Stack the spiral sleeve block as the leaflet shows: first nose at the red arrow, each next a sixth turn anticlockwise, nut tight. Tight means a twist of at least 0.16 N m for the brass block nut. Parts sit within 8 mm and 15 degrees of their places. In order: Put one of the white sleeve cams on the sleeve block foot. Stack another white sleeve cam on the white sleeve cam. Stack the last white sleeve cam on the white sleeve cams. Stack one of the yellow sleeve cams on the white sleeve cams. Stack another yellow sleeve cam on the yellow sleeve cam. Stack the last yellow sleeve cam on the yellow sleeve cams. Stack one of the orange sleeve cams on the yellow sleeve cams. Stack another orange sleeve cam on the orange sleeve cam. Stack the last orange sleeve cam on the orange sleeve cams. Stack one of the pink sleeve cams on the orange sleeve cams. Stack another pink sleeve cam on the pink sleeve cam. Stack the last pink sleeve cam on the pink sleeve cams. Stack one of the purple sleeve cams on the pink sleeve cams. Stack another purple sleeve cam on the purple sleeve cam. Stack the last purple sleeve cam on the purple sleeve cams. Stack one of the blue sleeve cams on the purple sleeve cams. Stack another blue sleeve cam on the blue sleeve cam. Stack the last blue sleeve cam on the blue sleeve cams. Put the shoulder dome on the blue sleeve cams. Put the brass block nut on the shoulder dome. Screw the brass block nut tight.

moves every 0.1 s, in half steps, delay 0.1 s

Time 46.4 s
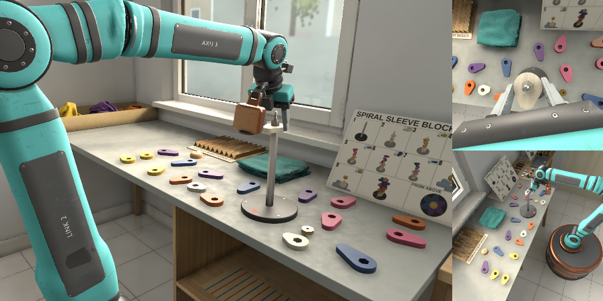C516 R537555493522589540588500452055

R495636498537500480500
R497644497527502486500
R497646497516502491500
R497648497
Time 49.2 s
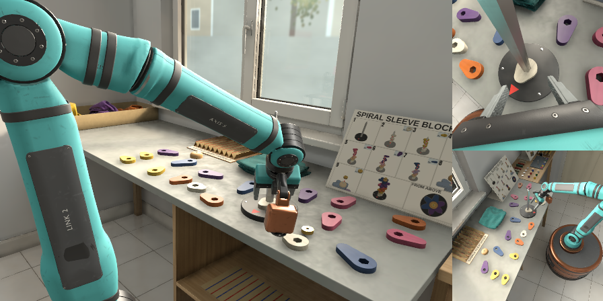C516 R537600478491582556598499517085

R519484433490374498500
R518484431491374495500
R518484431491374495500
R517484429492374492500
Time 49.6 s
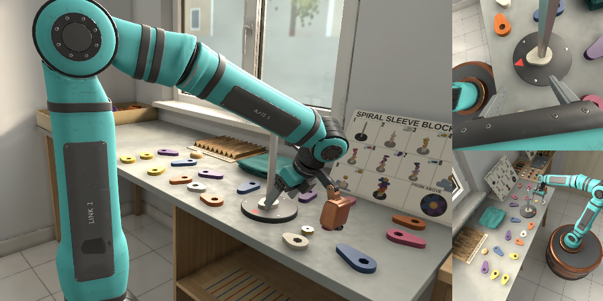C516 R540598467461585534564499577085

R517484429494374492500
R518486427496372491500
R518488427498374490500
R518496427500376489500
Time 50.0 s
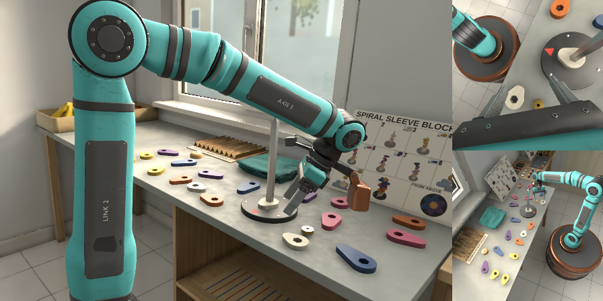C516 R543596457453588504507499600085

R517512429501384491500
R516530441501402493500
R511546460500434496500
R504546479501464497500
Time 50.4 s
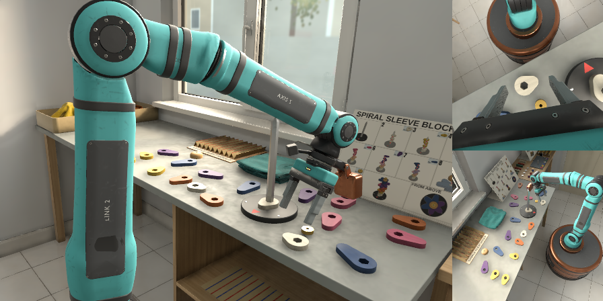C516 R546598446463590478448500585085

R501532491
hold
hold
hold
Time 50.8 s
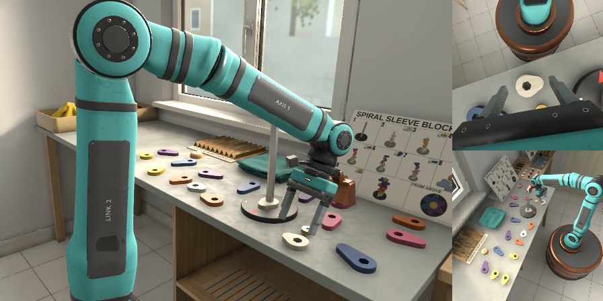C516 R546604444466591474439500579085

hold
R500518500500494500500
R499538498500488500500
R499552498500486500500
R497552499
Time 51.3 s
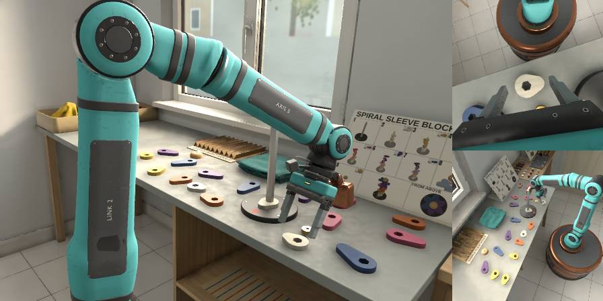C516 R547609444467590473436500576085

R498540501
R498526501500498500479
R498514501
hold
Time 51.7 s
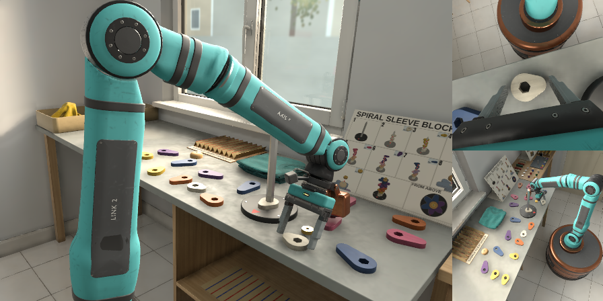C516 R547614444468590472434500575085

R497500499
hold
hold
hold
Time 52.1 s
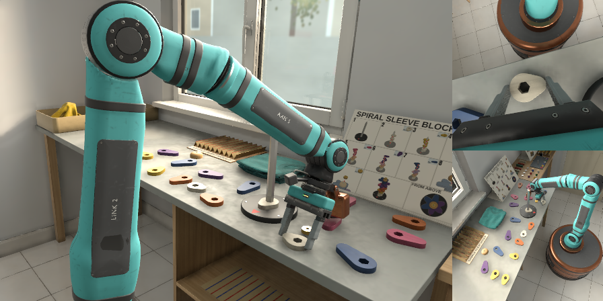C516 R547615444468590472434500575070

hold
R498494501
R498480501
R498458501499498498500
R501422508501488497500
R504390520503476497500
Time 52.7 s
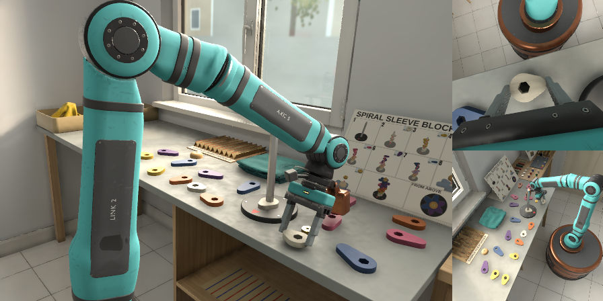C516 R547609445469591472433500574070

R508362538504454498500
R512350554504438498500
R516342567506422498500
R518342573507412497500
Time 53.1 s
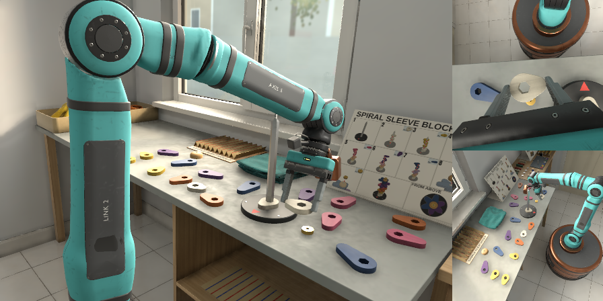C516 R549587452480592466414500550070

R518340577507404497500
R516342578506398498500
R507348577504392500500
R499358572503384501500
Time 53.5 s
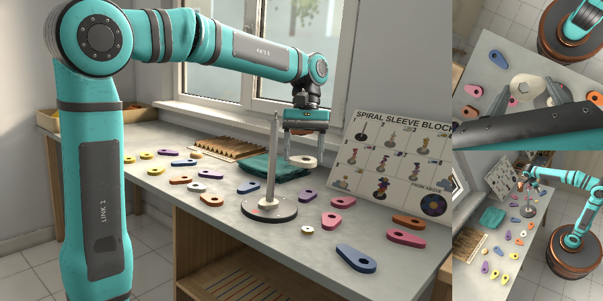C516 R551565463498593464400500505070

R488374562500380500500
R476386552497376499500
R470400546497376497500
R465410546496376495500
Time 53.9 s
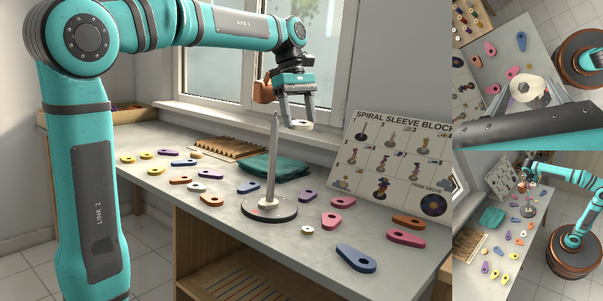C516 R550545473521593470419499441070

R460424550498376494500
R457438556498378494500
R454460561499382494500
R454480561501390493500
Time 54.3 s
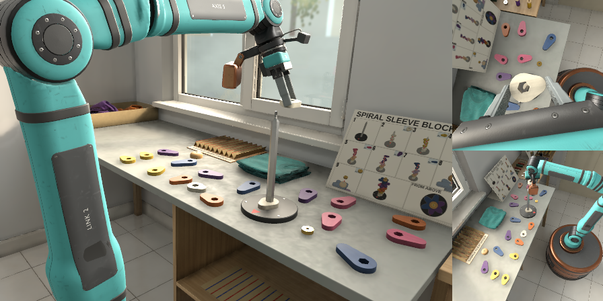C516 R543533482538592490475499403070

R462508549501414493500
R473526533500442496500
R486528519501468497500
hold
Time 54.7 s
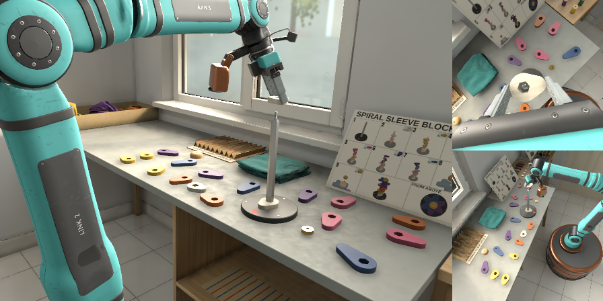C516 R538534489541591508521499402070

hold
hold
hold
R497522499500502500500
R497546499500504500500
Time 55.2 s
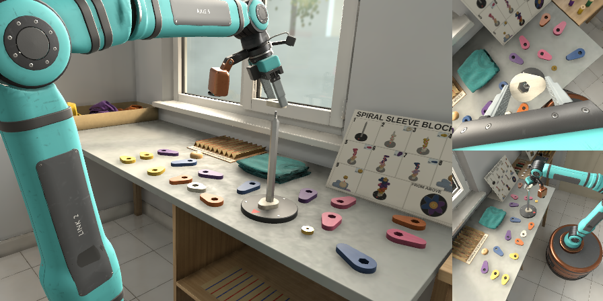C516 R538536490541591511525500403070

R497560499
R499556498
R498548496
R498542496
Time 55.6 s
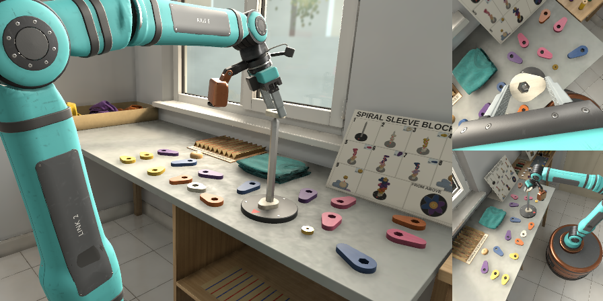C516 R538544490541591510524500403070

R497548499501500497500
R497558499501500493500
R497578499505500481500
R497596499507500471500
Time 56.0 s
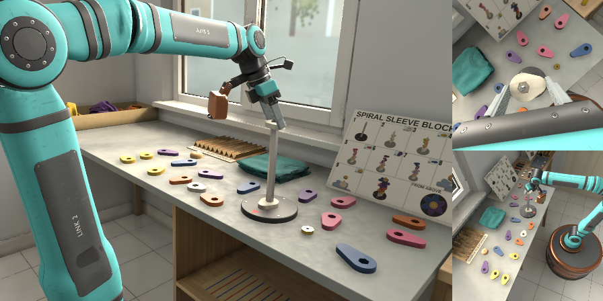C516 R538552490542590510523500403070

R499614498511500456500
R497626499513500449500
R497634499511498460500
R496636500
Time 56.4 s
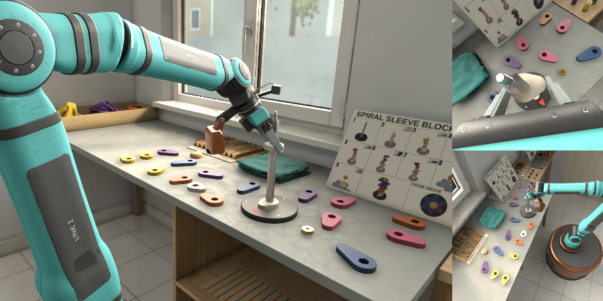C516 R538572490563576514522499403070

R496638500
R496636500
R495622498498500505500
R497602497498500510500
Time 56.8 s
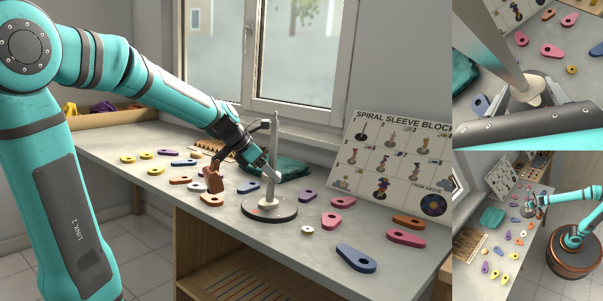C516 R538591490568572516523500403070

R497572497497500512500
R497548499
hold
R497510499
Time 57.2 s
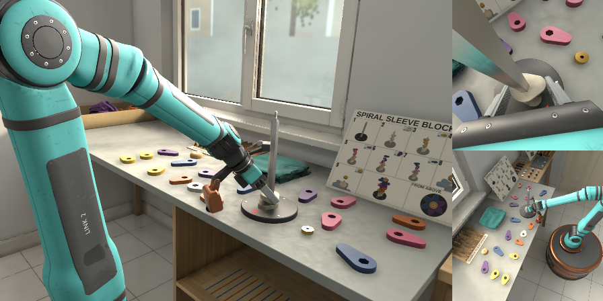C516 R538605490564575515523500403070

hold
hold
hold
R497498499501500502517
